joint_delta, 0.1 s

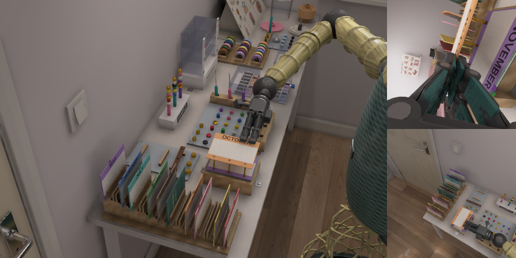R joints 69 72 92 136 -32 -19 11, 503 -62 136, 9 97 -21, -3 -21 -98, 2. Torso joints 564. Base. Camera 425 1062 1091, 17 -75 -64, -97 -23 1

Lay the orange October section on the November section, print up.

R488498501496504500484498
